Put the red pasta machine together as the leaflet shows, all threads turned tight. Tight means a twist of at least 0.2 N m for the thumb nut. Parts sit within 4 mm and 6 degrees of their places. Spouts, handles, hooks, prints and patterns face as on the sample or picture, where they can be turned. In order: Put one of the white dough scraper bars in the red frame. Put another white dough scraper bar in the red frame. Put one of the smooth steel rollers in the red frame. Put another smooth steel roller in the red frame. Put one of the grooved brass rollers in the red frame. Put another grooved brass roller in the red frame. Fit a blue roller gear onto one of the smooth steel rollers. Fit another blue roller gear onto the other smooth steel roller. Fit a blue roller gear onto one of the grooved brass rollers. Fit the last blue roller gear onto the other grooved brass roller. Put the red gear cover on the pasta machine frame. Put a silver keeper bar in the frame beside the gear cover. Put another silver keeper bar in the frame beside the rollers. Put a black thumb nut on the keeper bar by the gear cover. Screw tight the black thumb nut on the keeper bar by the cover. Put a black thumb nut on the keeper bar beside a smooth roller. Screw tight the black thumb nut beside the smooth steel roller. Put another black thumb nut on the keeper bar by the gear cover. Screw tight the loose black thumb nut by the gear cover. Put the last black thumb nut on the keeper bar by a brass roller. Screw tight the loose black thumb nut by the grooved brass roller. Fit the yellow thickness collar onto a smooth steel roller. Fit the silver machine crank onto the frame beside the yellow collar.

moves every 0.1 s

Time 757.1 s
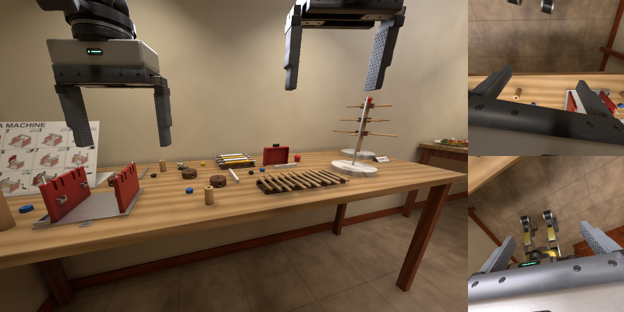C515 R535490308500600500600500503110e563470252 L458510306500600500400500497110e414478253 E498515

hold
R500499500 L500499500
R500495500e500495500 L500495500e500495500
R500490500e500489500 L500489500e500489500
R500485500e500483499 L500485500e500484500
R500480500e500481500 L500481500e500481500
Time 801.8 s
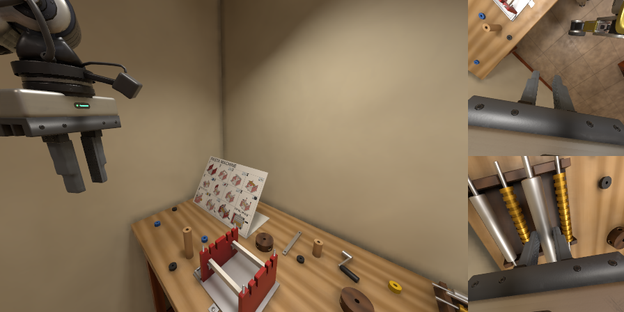C515 R651608301484597482433476430024e626540248 L443525302500600500485500401024e393498258 E498515

R491497503
R480493507
R466489512501500499500
R455486516502500498500
R448483519502500498500
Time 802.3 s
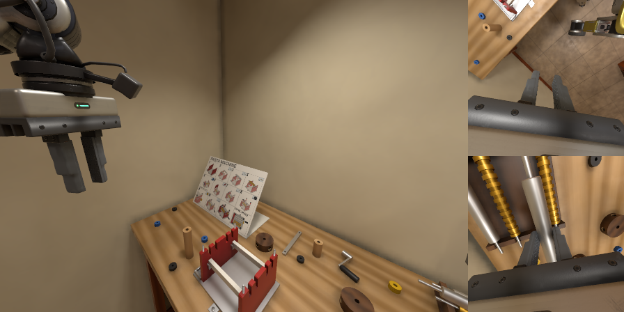C515 R635603307486598484432479430024e627539246 L443525302500600500485500401024e393498258 E498515

R445482520502500499500e498493506
R444482521502500499500e496491512
R443482521502500498500e495491515
R444482520502500498500e493490519
R444482520502500499500
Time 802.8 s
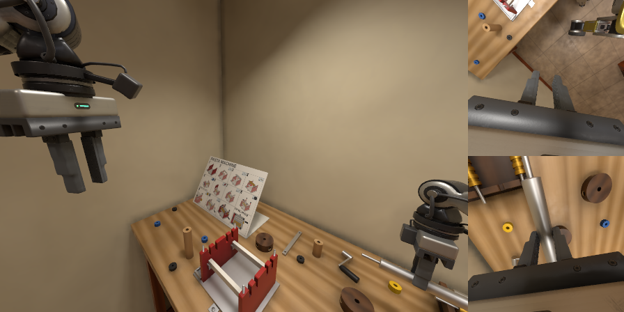C515 R605594318490599488431484429024e625535252 L443525302500600500485500401024e393498258 E498515

R444483520502501499500
R443485520502500498500
R443487521502500498500
R442489521502500499500e476487536
R442492521502500499500e472486536
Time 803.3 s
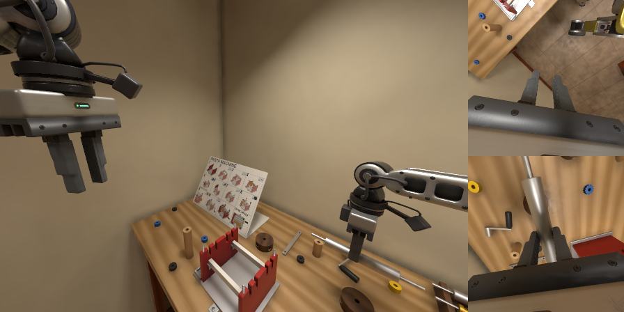C515 R574587329493599492431489429024e616528269 L443525302500600500485500401024e393497258 E498515

R443495521502500498500e468488536
R442498521502500498500e465491535
R442499521502500498500e461494534
R442499521503500498500e457495532
R442500521e454497529
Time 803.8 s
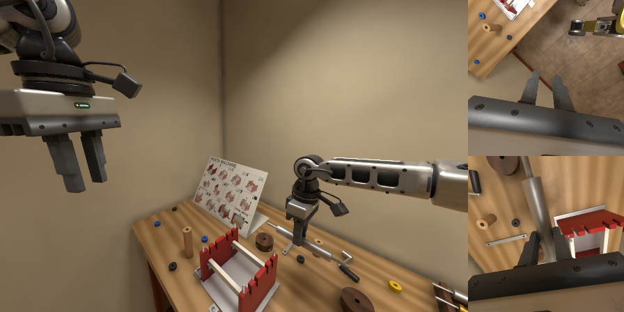C515 R542586340497600495430494428024e595524288 L443525302500600500485500401024e393497258 E498515

R441499521502500499500
R442499520503500498500
R444500520503500498500
R449502519502500498500
R462511514502500499500
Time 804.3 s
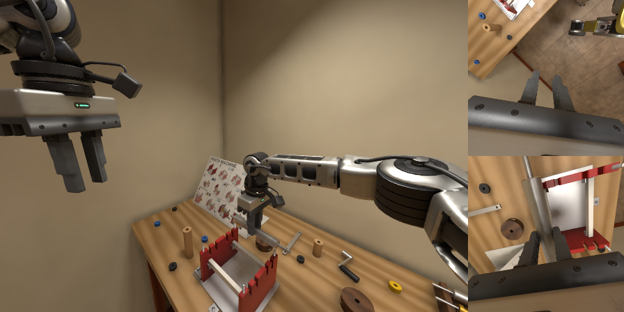C515 R515587350500600498430499428024e566525300 L443525302500600500485500401024e393497258 E498515

R477519509
R492522504
R499519501
R501511500
R501503500
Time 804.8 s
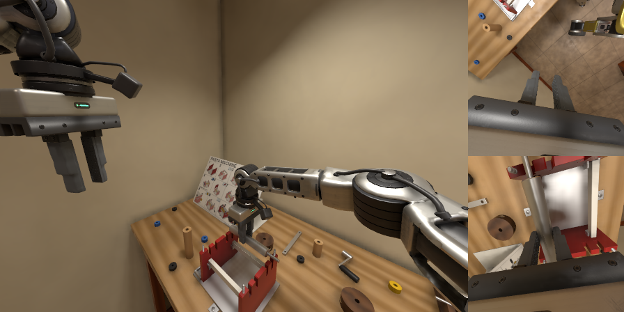C515 R509597352500600500430500428024e559531302 L443525302500600500485500401024e393497258 E498515

hold
hold
R502499498
R503500496
R503503496
R501506498
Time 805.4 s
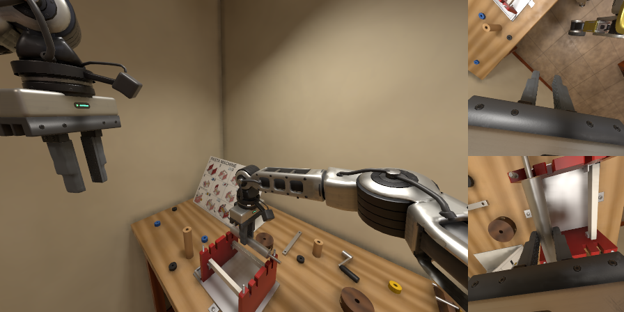C515 R510598351500600500430500428024e561531301 L443525302500600500485500401024e393498258 E498515

R500508500
R500509500
R501512500
R500515500
R500513500
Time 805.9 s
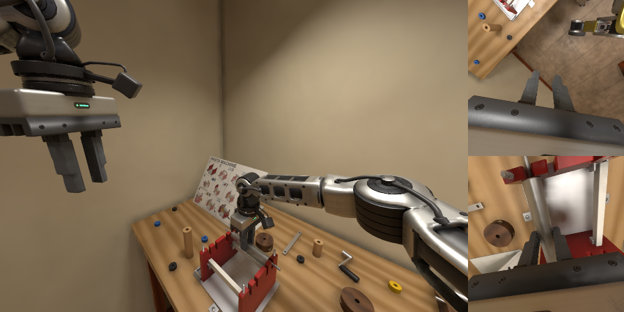C515 R510604351500600500430500428024e561534302 L443525302500600500485500401024e393498258 E498515

R500509500
R500504500
hold
hold
R500501500500500500510
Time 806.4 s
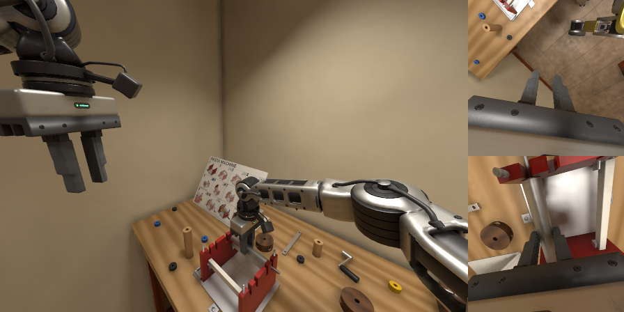C515 R510607351500600500430500428024e560536302 L443525302500600500485500401024e393498258 E498515

R500501500500500500509
hold
hold
R500498499
R500491499
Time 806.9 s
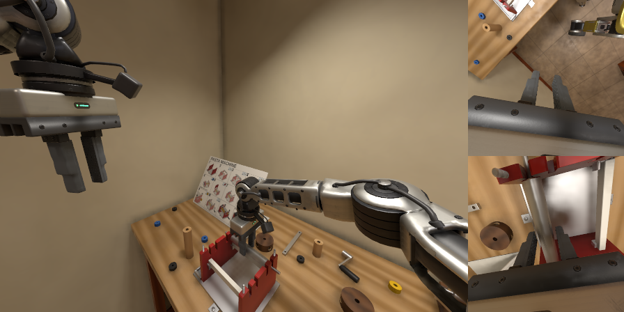C515 R510606351500600500430500428033e560536302 L443525302500600500485500401024e393498258 E498515

R500480500
R501465500
R503456499
R514461497500500499500
R527472494501500499500e525479493
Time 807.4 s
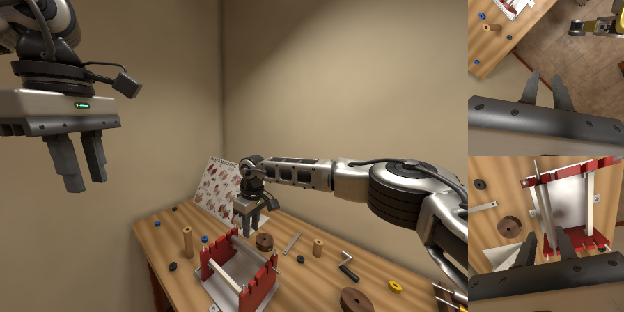C515 R514588350501600500430501428033e564527301 L443525302500600500485500401024e393498258 E498515

R543486491501500499500
R554495488501500498500
R560500486502500498500
R561500486502500498500
R561500486501500498500
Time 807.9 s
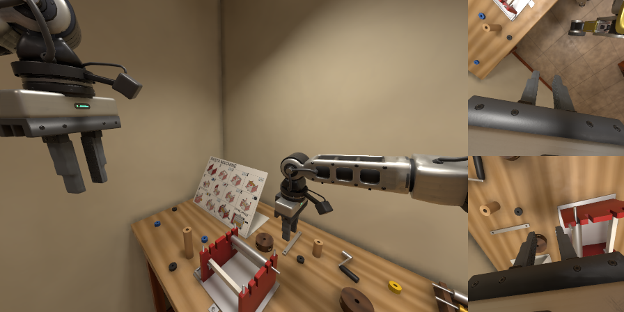C515 R540586344503600504430505429033e589522291 L443525302500600500485500401024e393498258 E498515

R560499487501500498500
R560500487502500498500e539500469
R560500486502500498500
R560501486501500497500
R561502486501500497500
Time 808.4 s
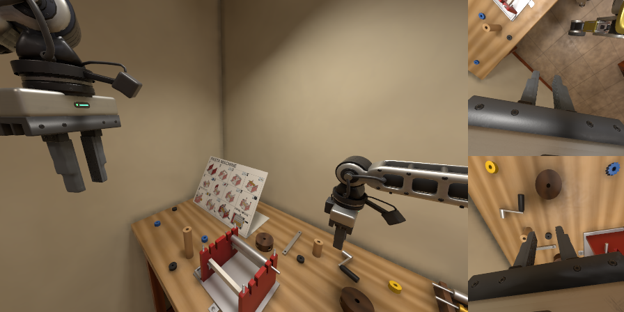C515 R576585336507599507431510429033e611523274 L443525302500600500485500401024e393498258 E498515

R561505487502500498500
R560508487502500498500
R559511487502500498500e520510466
R559513487501500498500e516510469
R558515487501500498500
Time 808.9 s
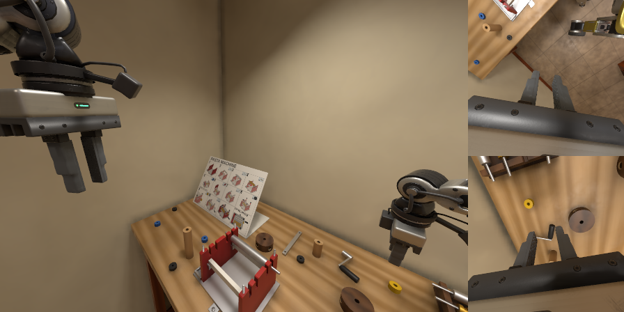C515 R609591329510599511431515429033e623530256 L443525302500600500485501401024e393498258 E498515

R558517487502500497500
R558516487502500497500
R558516487502500498500
R558516487502500498500
R559516487502500498500
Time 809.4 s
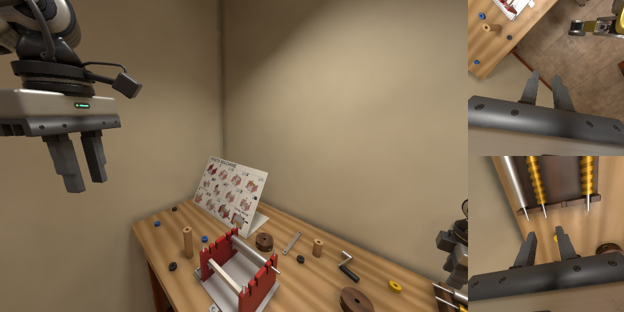C515 R640600322514598514432520429033e628537243 L443525302500600500485500401024e393498258 E498515

R558516487502500498500
R556517487502500497500
R548516489502499497500
R538516492
R521516496501500499500
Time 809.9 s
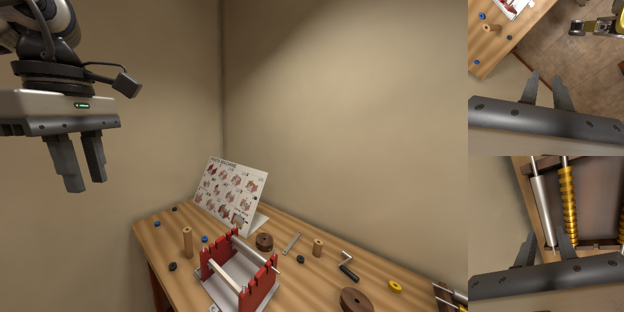C515 R666609316517597517433524430033e628540242 L443525302500600500485501401024e393498258 E498515

R508515499
R501510500
hold
hold
hold
R499506501
